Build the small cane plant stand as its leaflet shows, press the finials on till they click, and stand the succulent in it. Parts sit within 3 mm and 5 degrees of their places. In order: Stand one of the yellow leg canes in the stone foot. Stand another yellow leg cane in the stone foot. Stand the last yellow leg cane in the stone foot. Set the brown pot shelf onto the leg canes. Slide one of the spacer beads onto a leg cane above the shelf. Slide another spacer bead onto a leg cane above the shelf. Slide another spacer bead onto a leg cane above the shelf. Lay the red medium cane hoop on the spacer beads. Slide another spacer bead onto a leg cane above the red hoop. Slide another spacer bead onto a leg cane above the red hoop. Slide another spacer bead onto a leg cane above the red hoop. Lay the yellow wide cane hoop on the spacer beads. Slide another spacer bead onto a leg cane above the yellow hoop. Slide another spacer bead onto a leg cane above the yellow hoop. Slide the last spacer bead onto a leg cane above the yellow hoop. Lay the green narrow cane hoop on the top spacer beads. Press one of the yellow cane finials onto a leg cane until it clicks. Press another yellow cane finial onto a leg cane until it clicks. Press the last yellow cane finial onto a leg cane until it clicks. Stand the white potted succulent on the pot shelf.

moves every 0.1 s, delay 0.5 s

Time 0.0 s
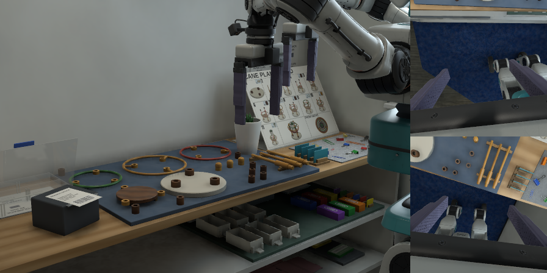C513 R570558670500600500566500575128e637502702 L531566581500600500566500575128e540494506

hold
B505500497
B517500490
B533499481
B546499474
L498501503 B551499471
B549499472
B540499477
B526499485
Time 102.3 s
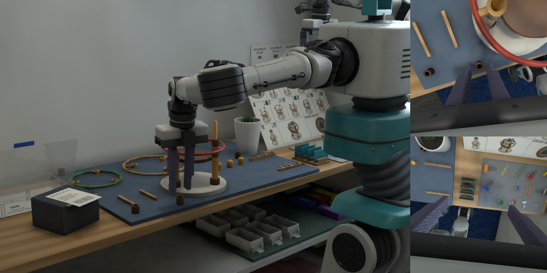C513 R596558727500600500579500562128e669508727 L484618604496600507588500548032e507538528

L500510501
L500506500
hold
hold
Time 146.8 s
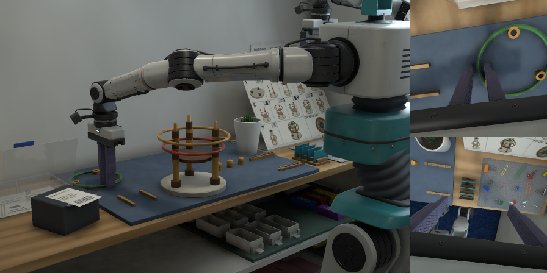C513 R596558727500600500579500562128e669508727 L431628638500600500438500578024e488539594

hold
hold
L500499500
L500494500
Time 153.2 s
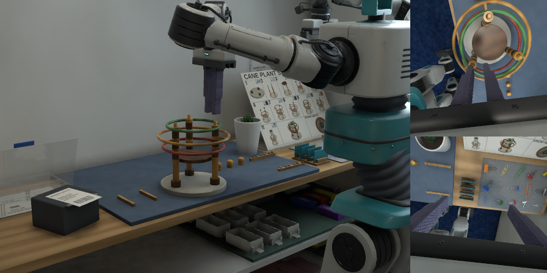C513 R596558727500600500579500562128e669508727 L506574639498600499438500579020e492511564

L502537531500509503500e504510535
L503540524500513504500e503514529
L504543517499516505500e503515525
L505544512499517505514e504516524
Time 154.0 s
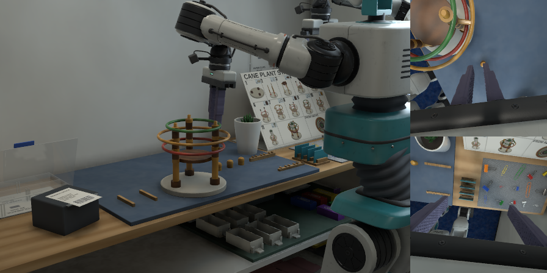C513 R596558727500600500579500562128e669508727 L508595673492600496458500591020e494510604

L501509500500504501500
L501503499
hold
L500500500
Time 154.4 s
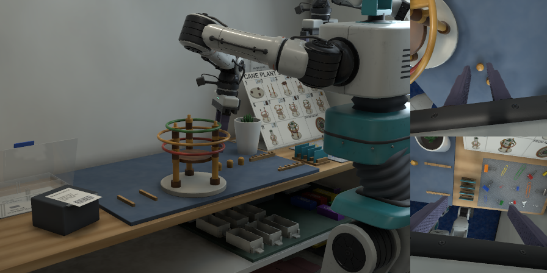C513 R596558727500600500579500562128e669508727 L511614677484599497480500598034e496518613

L500501500
L500506500
L500512501
L500515501
L500516501
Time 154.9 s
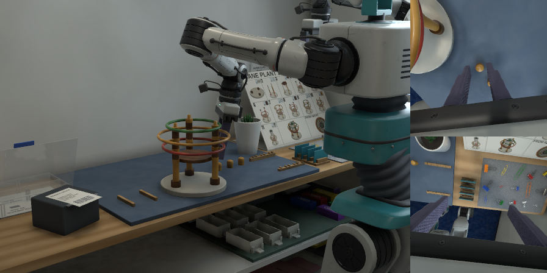C513 R596558727500600500579500562128e669508727 L511617677483598497485500599034e496521615

L500513500
L500510500
L500505500
hold
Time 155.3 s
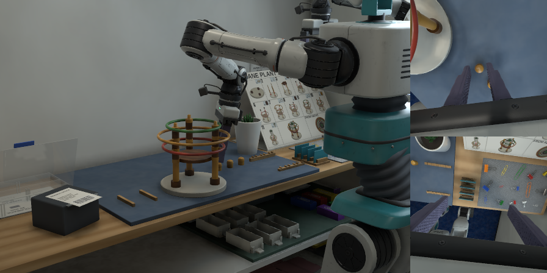C513 R596558727500600500579500562128e669508727 L511621677483598497485500599034e497522616

hold
L500500500500500500466
hold
hold
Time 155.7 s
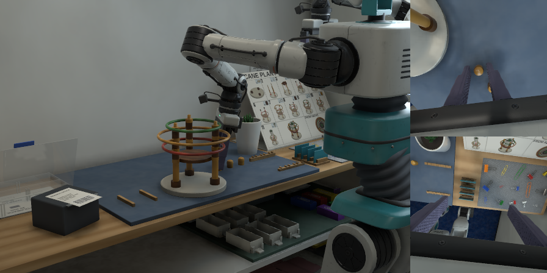C513 R596558727500600500579500562128e669508727 L511626678483598497485500599034e497526618

hold
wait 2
L500499500
L500494500
L500487499
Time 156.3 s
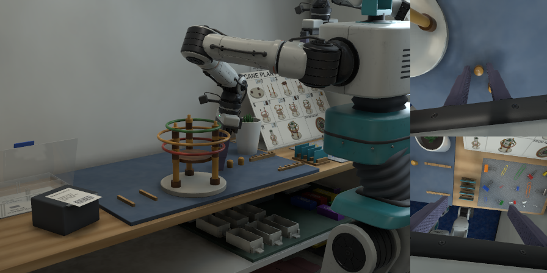C513 R596558727500600500579500562128e669508727 L511626678483598497485500599026e497526618

L499481498500502500500
L497475498500505500500
L496466496500510500500e497480486
L493458493500515500500e496475479
L492455491499517500500
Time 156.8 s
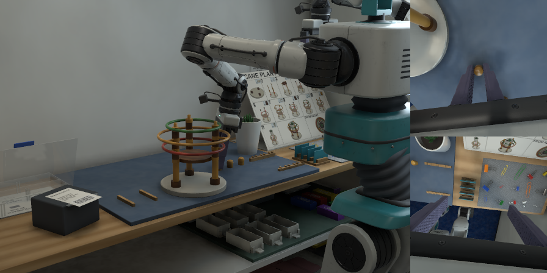C513 R596558727500600500579500562128e669508727 L511625677483598497485500599020e497525617

L491457491499517500500
L491460491499517500500
L491464490499517500500
L490467489500517500500
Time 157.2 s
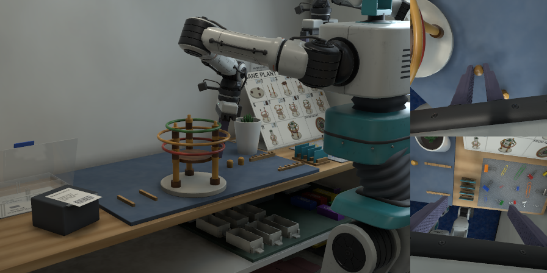C513 R596558727500600500579500562128e669508727 L510614676483598499494500600020e495519613

L489469488500517500500
L484467484499516500500
L480466479499514500500e499493467
L476471474500514500500e499497463
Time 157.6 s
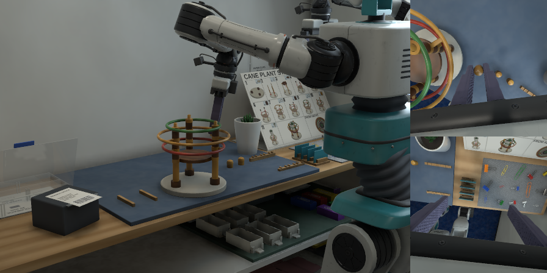C513 R596558727500600500579500562128e669508727 L506595673483598504520500598020e493510601

L475479472500514500500
L479488477499511500500
L486496485499507501500
L493499493
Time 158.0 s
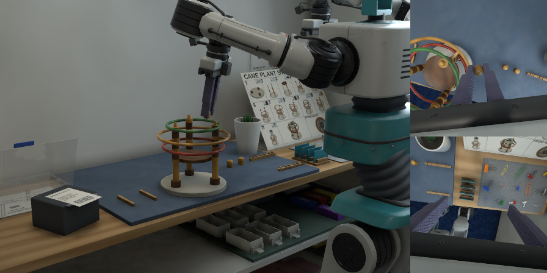C513 R596558727500600500579500562128e669508727 L501580667485598508544500590020e492507589

hold
hold
hold
L500508501
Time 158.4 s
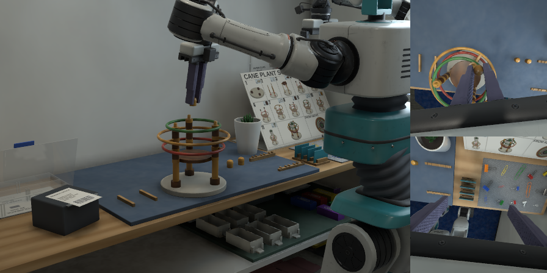C513 R596558727500600500579500562128e669508727 L491570656487599511561499579020e491508574

L500515501
L500515500
L500512500
L501511500
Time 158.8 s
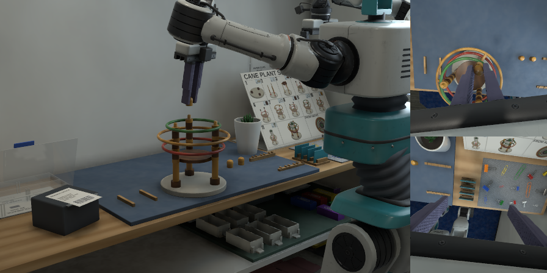C513 R596558727500600500579500562128e669508727 L489570654486598511563500578020e491509572

L501510500
L500509500
L499509500
L500509500
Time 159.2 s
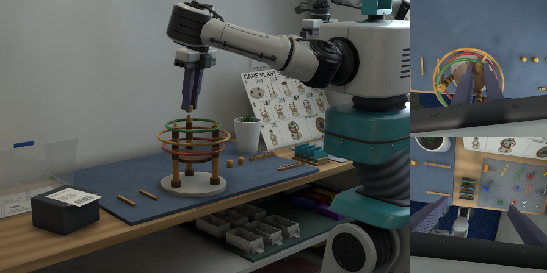C513 R596558727500600500579500562128e669508727 L489575654486598511563500578020e490511572

L500510499
L500508498
L500505498
L500502499
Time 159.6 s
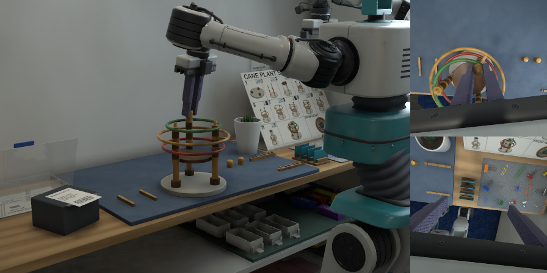C513 R596558727500600500579500562128e669508727 L489579655486598511563500578020e490512572

L500500499
hold
hold
L500500500500500500514
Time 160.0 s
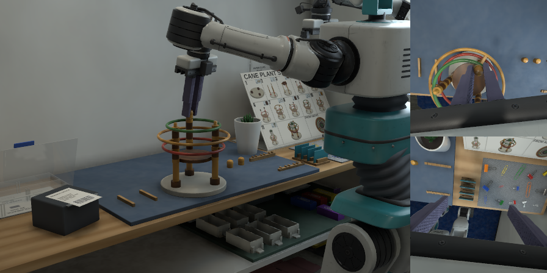C513 R596558727500600500579500562128e669508727 L489579655485598512563500578020e490513572

hold
hold
hold
hold
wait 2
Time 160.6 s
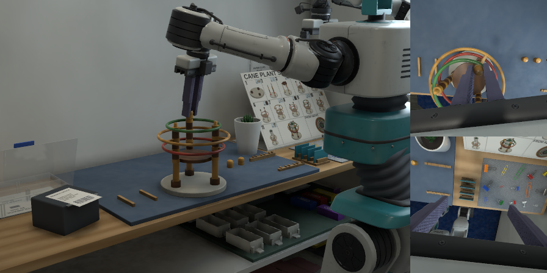C513 R596558727500600500579500562128e669508727 L489579655486598511563500578020e490513572

hold
L500498500
L500492500
L500485500e503491500
L501475501
L505470504
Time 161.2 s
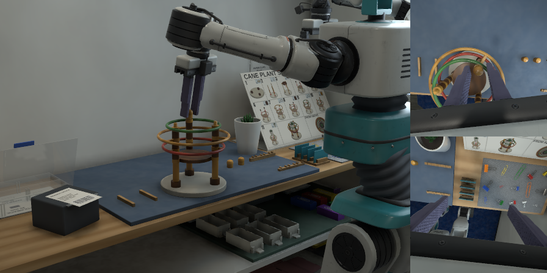C513 R596558727500600500579500562128e669508727 L489579654486598511563500578034e490513572

L518485515499501499500
L529505525
L532520530499500499500
L529527529e502498535
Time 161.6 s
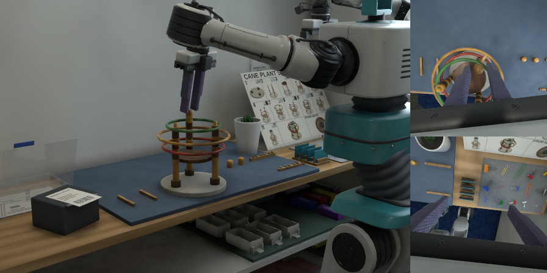C513 R596558727500600500579500562128e669508727 L489575654486598511563500578034e490511572

L524535525500501499500e502503532
L520540522
L518543520500501498500
L517543519499501498500
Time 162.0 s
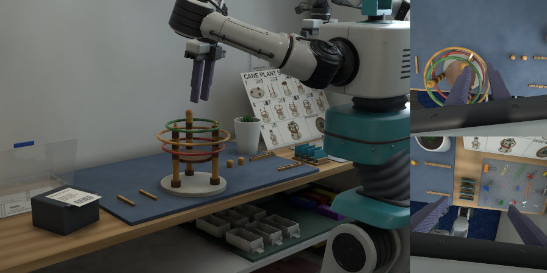C513 R596558727500600500579500562128e669508727 L498571662487599510564500577034e491506579

L517543518499501498500
L517543517499501498500
L517543516499501498500e506518528
L515539515499501498500
